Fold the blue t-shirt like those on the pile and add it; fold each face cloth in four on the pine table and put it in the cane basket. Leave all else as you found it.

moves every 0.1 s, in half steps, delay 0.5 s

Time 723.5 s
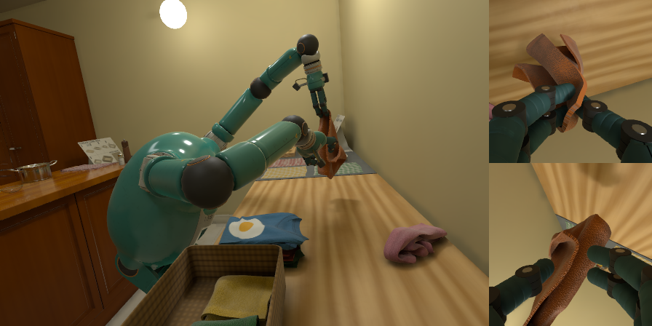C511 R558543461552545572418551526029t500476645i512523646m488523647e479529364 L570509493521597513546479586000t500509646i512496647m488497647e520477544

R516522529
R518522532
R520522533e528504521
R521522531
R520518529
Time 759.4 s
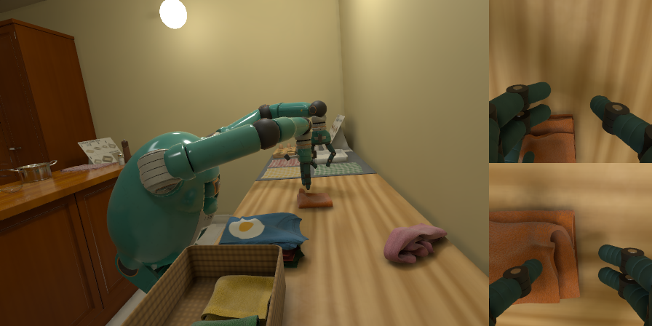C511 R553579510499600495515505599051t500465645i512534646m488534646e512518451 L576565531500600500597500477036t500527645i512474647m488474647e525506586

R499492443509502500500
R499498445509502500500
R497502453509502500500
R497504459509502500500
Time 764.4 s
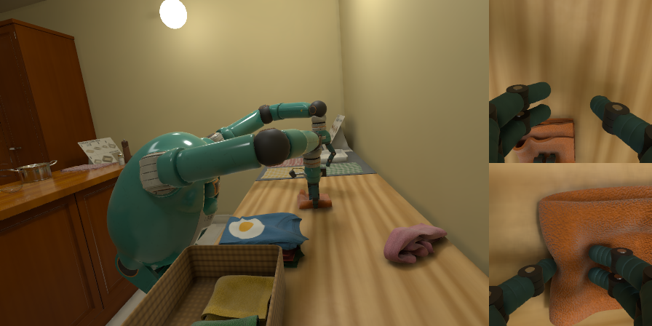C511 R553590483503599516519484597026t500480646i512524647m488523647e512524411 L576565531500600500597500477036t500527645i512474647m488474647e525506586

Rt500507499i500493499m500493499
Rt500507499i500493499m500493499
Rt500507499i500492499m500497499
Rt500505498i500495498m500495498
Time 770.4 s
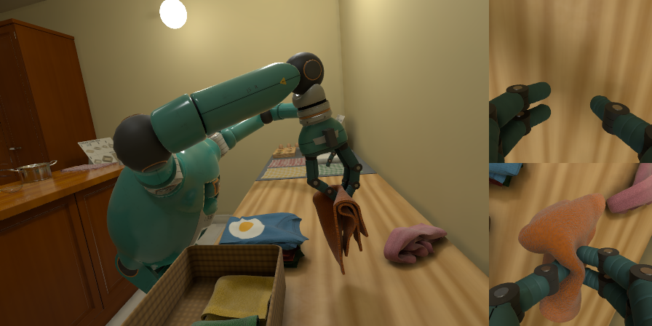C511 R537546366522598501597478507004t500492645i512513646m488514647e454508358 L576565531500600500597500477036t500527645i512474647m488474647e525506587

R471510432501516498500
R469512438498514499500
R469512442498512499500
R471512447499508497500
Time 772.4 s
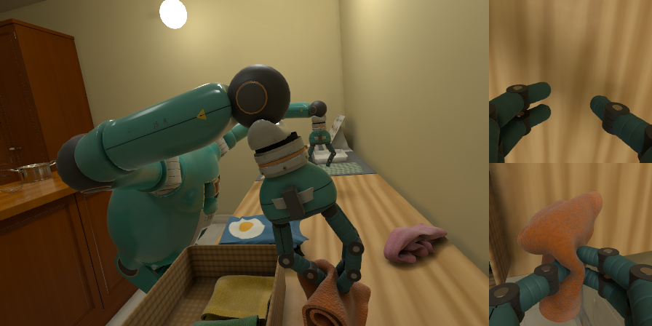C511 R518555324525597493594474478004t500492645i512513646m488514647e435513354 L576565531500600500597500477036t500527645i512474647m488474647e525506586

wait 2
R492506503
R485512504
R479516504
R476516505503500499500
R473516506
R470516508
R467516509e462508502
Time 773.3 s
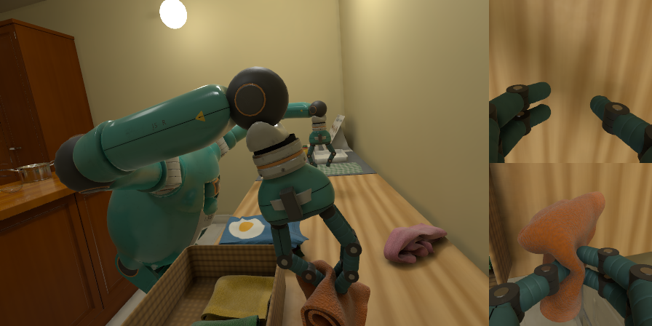C511 R516556324525597493594474478004t500492645i512513646m488514647e433513354 L576565531500600500597500477036t500527645i512474647m488474647e525506586

R465516509
R463512510
R458512510
R457508509
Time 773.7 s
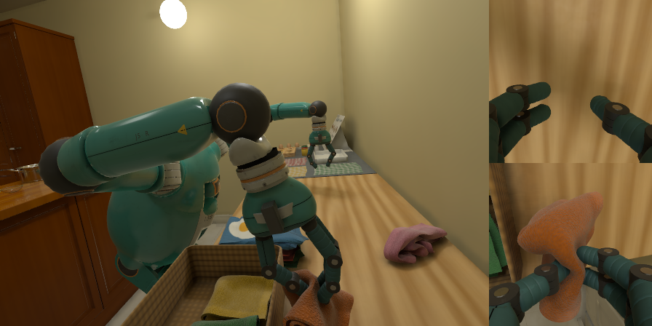C511 R510560326525597494594474478004t500492645i512513646m488514647e426514354 L576565531500600500597500477036t500527645i512474647m488474647e525506586

R454508510
R451510511
R451510511
R453510512
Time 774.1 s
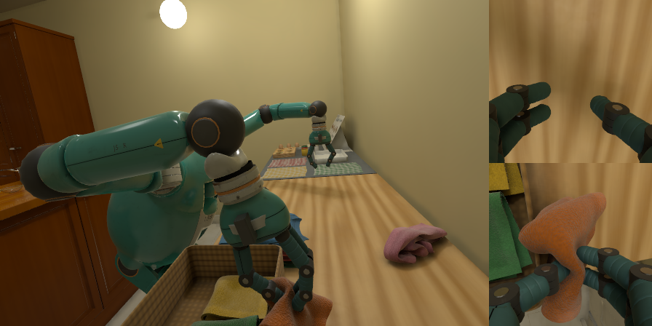C511 R502563328525597494594474478004t500492645i512513646m488514647e417516355 L576565531500600500597500477036t500527645i512474647m488474647e525506586

R455510513
R458518510501500503500e466514513
R464526508502500505500
R471532507503500508500
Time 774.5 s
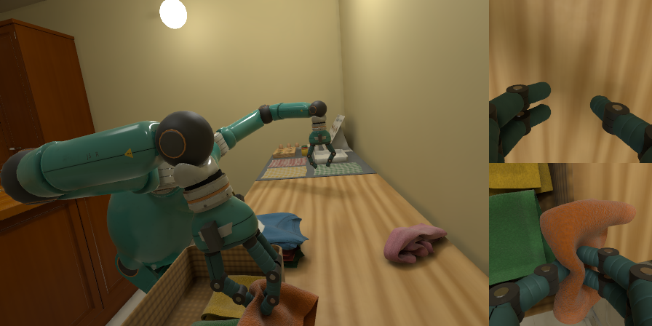C511 R490565330525597494594474478004t500492645i512513646m488514647e407517358 L576565531500600500597500477036t500527645i512474647m488474647e525506587

R473534506502500510500
R473534506502500510500
R475530506502502510500
R475528506504502511500
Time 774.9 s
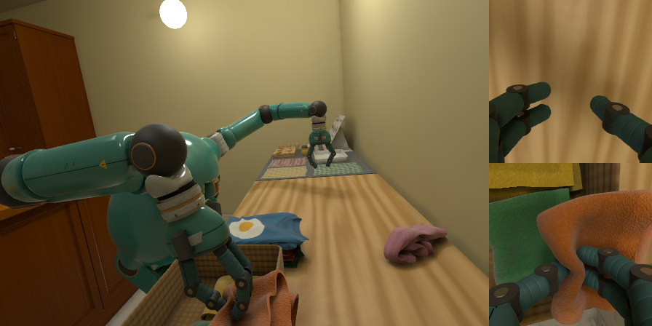C511 R482569332524597495594476478004t500492645i512513646m488514647e399519361 L576565531500600500597500477036t500527645i512474647m488474647e525506586

R475524506504500511500
R475520506502500510500
R478516505502500510500
R479510504502500510500
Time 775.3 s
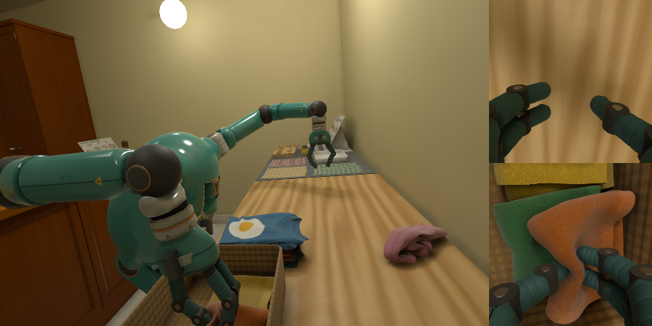C511 R476576334517599496596483477004t500492645i512513646m488514647e397518363 L576565531500600500597500477036t500527645i512474647m488474647e525506586

R480508504502500510500
R488504503
hold
hold
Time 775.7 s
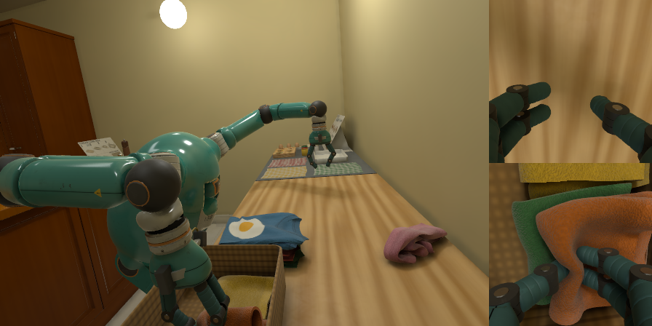C511 R471581335509600498597491477004t500492645i512513646m488514646e396518363 L576565531500600500597500477036t500527645i512474647m488474647e525506586

hold
Ri500489496
R497500501t500510494i500494497m500492497
R495500502t500494498i500505499m500504499
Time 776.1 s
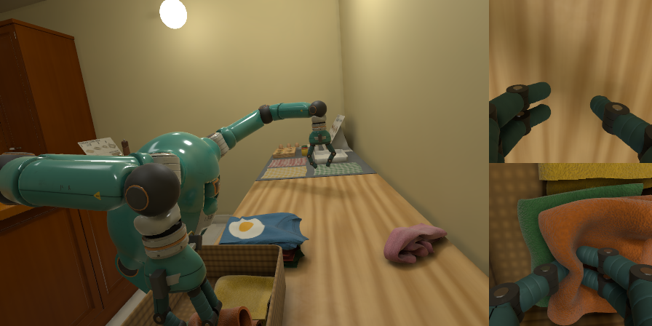C511 R468582336505600499597495477004t500492646i512513646m488514646e396517364 L576565531500600500597500477036t500527645i512474647m488474647e525506587

R495500502t500481500i500514501m500513500
R496500500t500479500i500515501m500515500
R496498500t500482501i500514501m500515501
R495498502t500492500i500507500m500507500
R495498502t500498500i500502500m500502500
R496496500t500501500e495506502
R497496501e496510500
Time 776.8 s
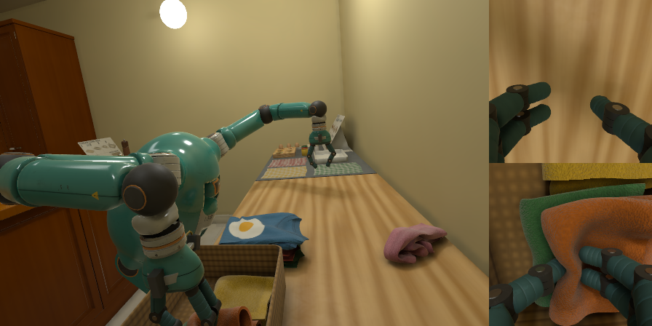C511 R467581336505600499597495477029t500477645i512523646m488523646e395517364 L576565531500600500597500477036t500527645i512474647m488474647e525506586

R497496501e495504502
R496496500
hold
R500498500
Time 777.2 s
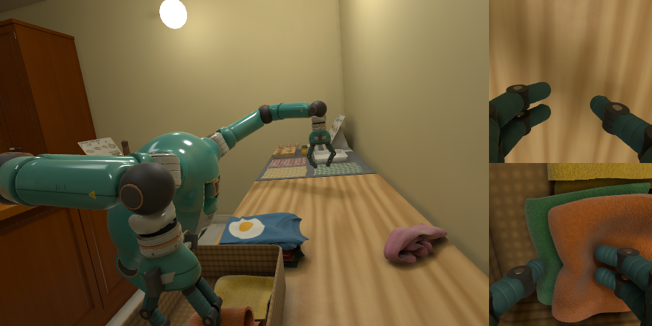C511 R466581336505600499597495477044t500469646i512530646m488530646e394517365 L576565531500600500597500477036t500527645i512474647m488474647e525506586

hold
hold
R497484501
R497466501
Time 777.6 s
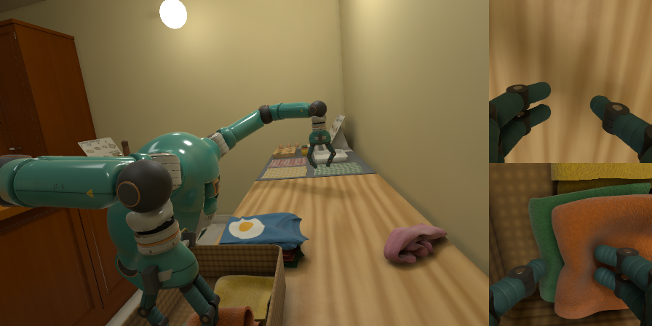C511 R465580336505600499597495477042t500470646i512529646m488529646e393518365 L576565531500600500597500477036t500527645i512474647m488474647e525506586

R497452501
R503444499501500503500
R512440497501500507500
R520438496501500507500e535494481
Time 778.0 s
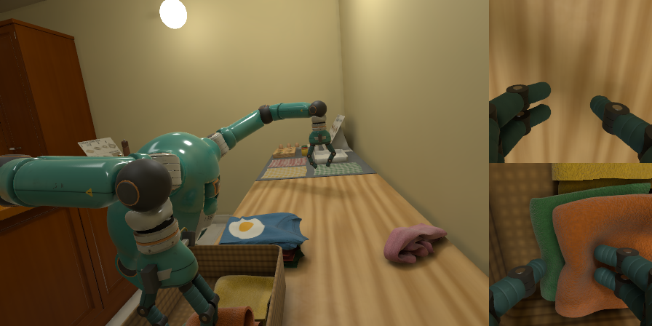C511 R465579337505600499597495477042t500470646i512529646m488529646e393518365 L576565531500600500597500477036t500527645i512474647m488474647e525506587

R529442500e532500482
R535448505499500497500
R541454512498500495500
R545460516
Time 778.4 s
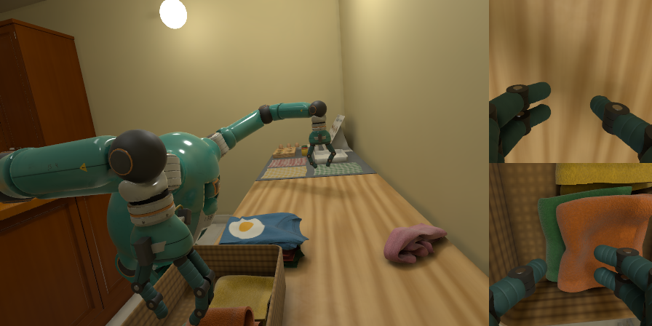C511 R466567336503600500597497477042t500470646i512529646m488529646e395516364 L576565531500600500597500477036t500527645i512474647m488474647e525506587

R543470517499500497500
R537478515499500497500
R522488510
hold
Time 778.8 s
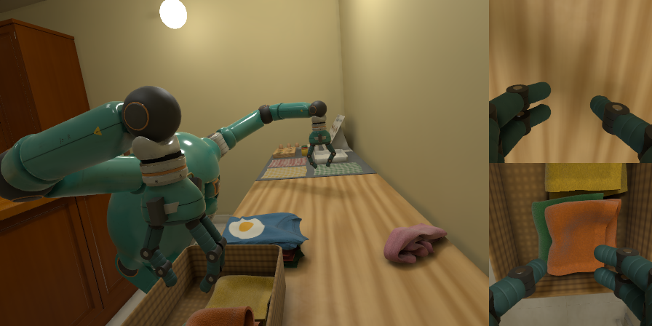C511 R473555337504600499597496477042t500470646i512529646m488529646e403515361 L576565531500600500597500477036t500527645i512474647m488474647e525506586

hold
hold
R513498506501492498500t500496500i500504500m500504500
R527494512499486497500
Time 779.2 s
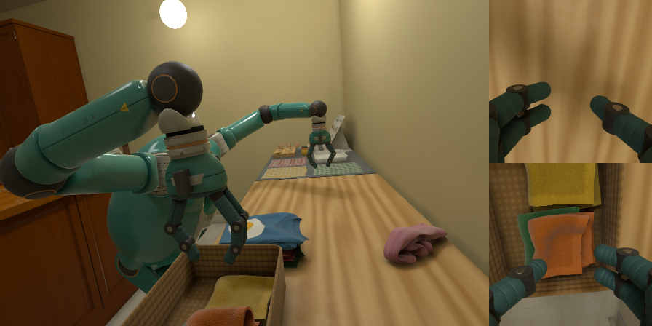C511 R481550340505600498597495477042t500470646i512529646m488529646e409514358 L576565531500600500597500477036t500527645i512474647m488474647e525506586

R535492516496482498500
R537494519496480498500
R540494522497478497500
R544492524497476497500
R548492526497474497500
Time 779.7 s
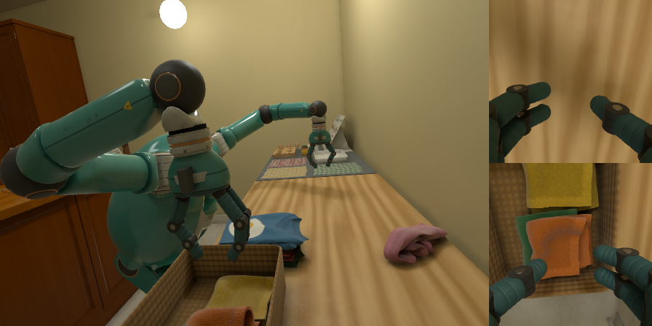C511 R483549341506600499598494480045t500468646i512531646m488531646e411514358 L576565531500600500597500477036t500527645i512474647m488474647e525506586

R551494527497472497500
R552494530495472496500
R555494534495470496500
R559496535495468496500
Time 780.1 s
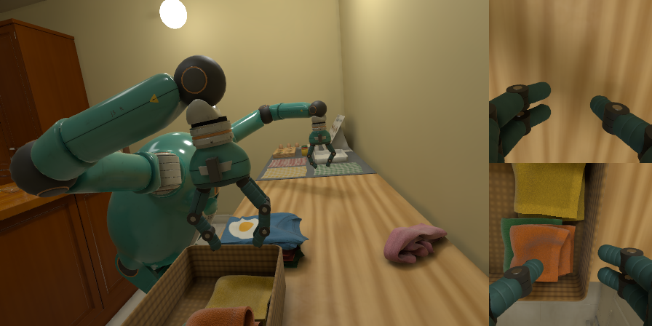C511 R493548346508600497600492499050t500466645i512533646m488533646e418513356 L576565531500600500597500477036t500527645i512474647m488474647e525506586

R560498538495468496500
R561500540495468496500
R560502542494466493500
R563504546493466490500
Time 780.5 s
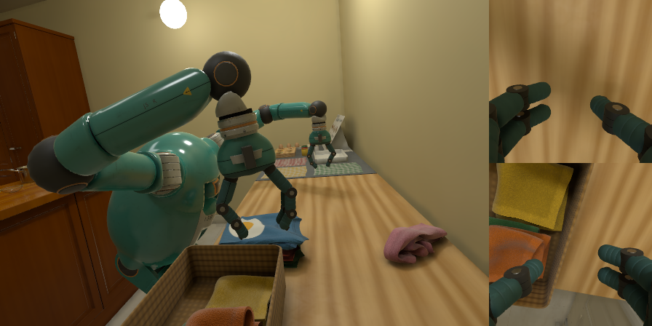C511 R503546352511599497598490518050t500466645i512533646m488533646e427512355 L576565531500600500597500477036t500527645i512474647m488474647e525506586

R564504548493466490500
R565506551493464490500e550496507
R567508552493464490500e549496509
R567510552492464490500e552500510
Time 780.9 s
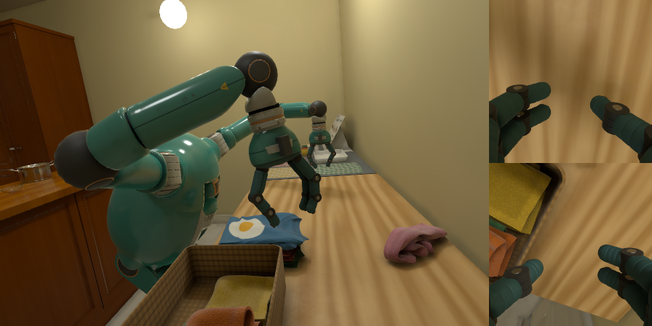C511 R517546361515599497590488542050t500466645i512533646m488533646e439512354 L576565531500600500597500477036t500527645i512474647m488474647e525506586

R566514554492464490500e552500512
R565514551493466490500
R563512550493466490500
R560514547493466490500
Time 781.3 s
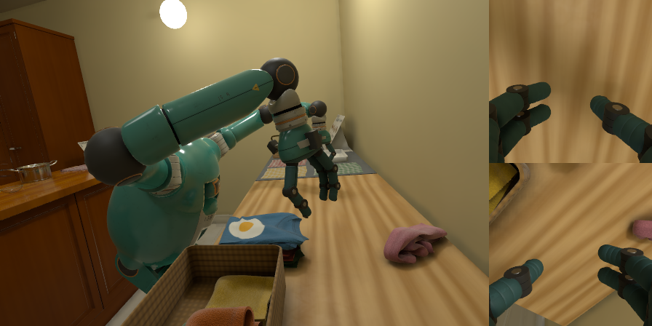C511 R531547372523597497574485566050t500466645i512533646m488533646e450511356 L576565531500600500597500477036t500527645i512474647m488474647e525506586

R559514544493466490500
R557514543491468491500
R556516541489470491500
R555518538489470491500
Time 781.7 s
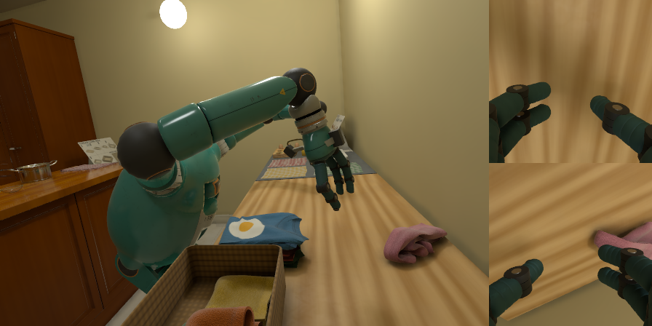C511 R546550383530595499552485584050t500466645i512533646m488533646e462512359 L576565531500600500597500477036t500527645i512474647m488474647e525506586

R552520536490472493500
R549520533490474493500e535508520
R545520531491474491500e534502522
R542520530492474494500e529506519
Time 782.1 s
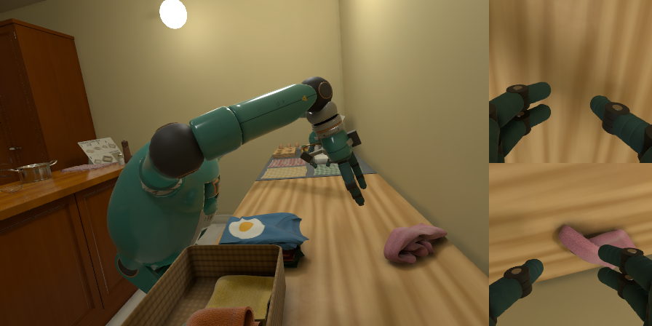C511 R559553393536593501528488595050t500466645i512533646m488533646e473514363 L576565531500600500597500477036t500527645i512474647m488474647e525506586

R539520526492478494500e532510521
R538518523492480494500e529512519
R534518522494482495500
R530516520494482495500
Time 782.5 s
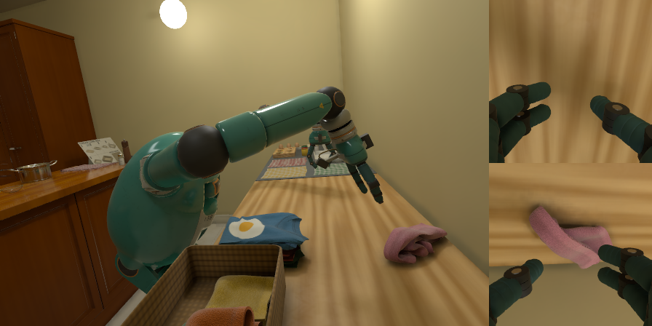C511 R570558401541591502507494600050t500466645i512533646m488533646e481516368 L576565531500600500597500477036t500527645i512474647m488474647e525506586

R525514518495484496500
R514508508497492497500
hold
hold
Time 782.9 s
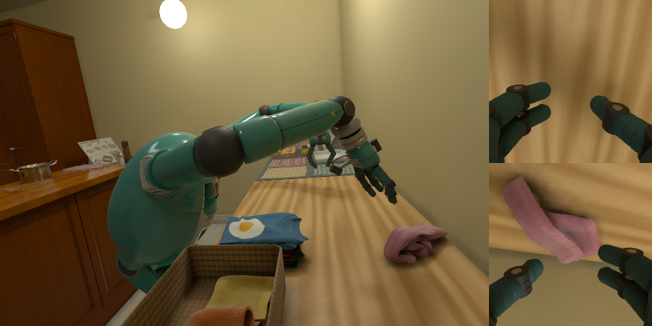C511 R579562407544590504489501599050t500466645i512533646m488533646e488518373 L576565531500600500597500477036t500527645i512474647m488474647e525506586

R500500500
hold
R503504493498498504500t500508500i500492500m500492500
R507510479494494508500t500512500i500488500m500489500
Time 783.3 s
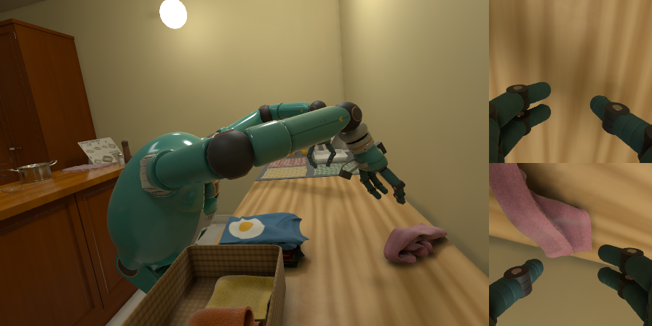C511 R583565410545589505481504598050t500466645i512533646m488533646e490520375 L576565531500600500597500477036t500527645i512474647m488474647e525506586

R512518468490488513500t500512500i500488500m500488500
R515524461486486518500t500501500i500499500m500499500
R515532463483484519500t500505498i500496499m500496499
R511536470483484519500t500504500i500497500m500497500
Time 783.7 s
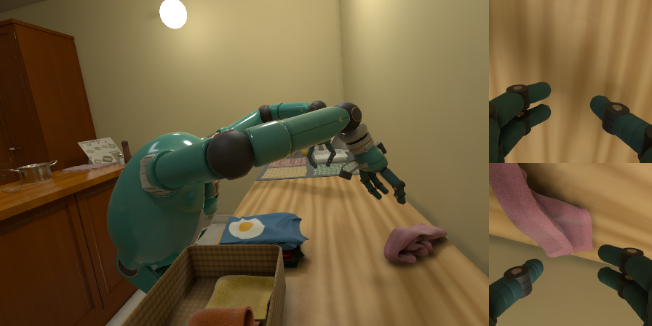C511 R584565409545589505480504598047t500467646i512532646m488532646e491520375 L576565531500600500597500477036t500527645i512474647m488474647e525506587

R505542478487486518500
R504546486494492513500i500497501m500497501
R502546490498496510500t500504499i500497500m500497500
R501540494499496508500t500510497i500492498m500492498
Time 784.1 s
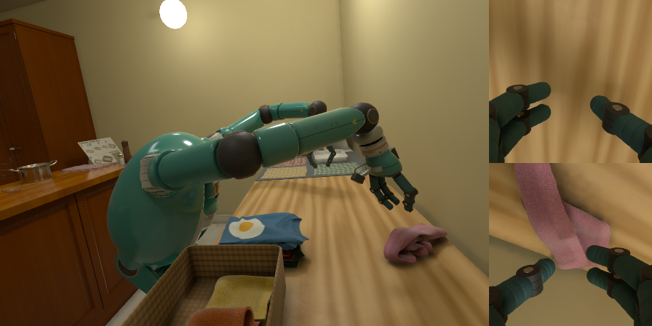C511 R587571401531595499467512594028t500478645i512522646m488523646e496522380 L576565531500600500597500477036t500527645i512474647m488474647e525506586

R501528498500498504500t500499500i500499500m500499500
hold
R500502500500500500500i500503501
hold
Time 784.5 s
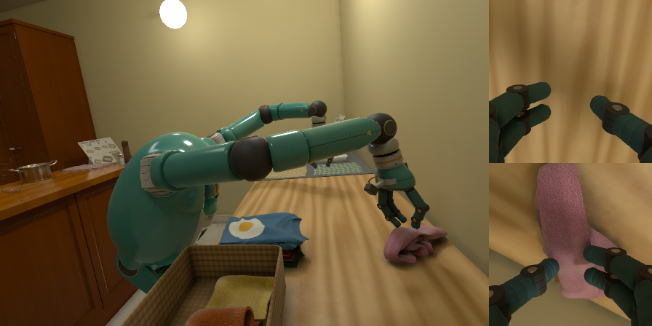C511 R587581397522598497460512591019t500483645i512518647m488519646e501526386 L576565531500600500597500477036t500527645i512474647m488474647e525506586

hold
hold
R500502500
R500504500
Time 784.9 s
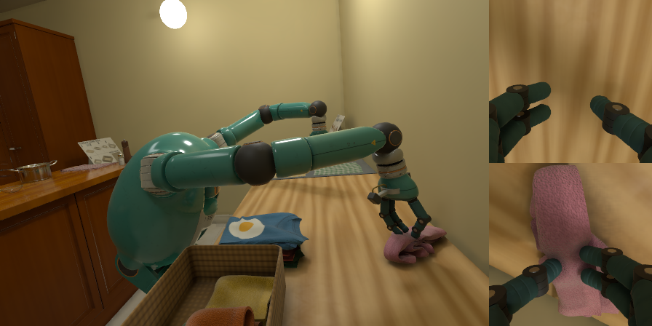C511 R587584398520598497460511591019t500481645i512517647m488518646e502528387 L576565531500600500597500477036t500527645i512474647m488474647e525506586

R501504498
R503504499
R502504501
R500504500
R500504500
R500504500
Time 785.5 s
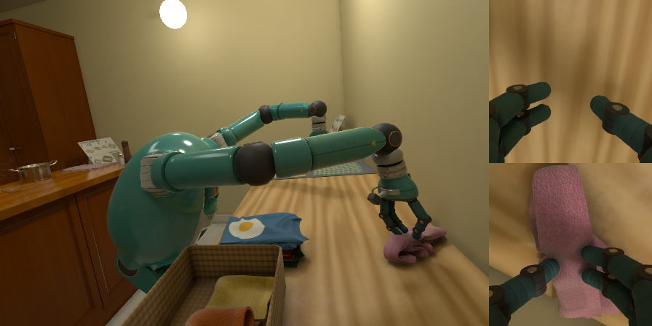C511 R587584397520598497460511591020t500481645i512518647m488518646e502528387 L576565531500600500597500477036t500527645i512474647m488474647e525506587

hold
hold
R503502499
Rt500500501
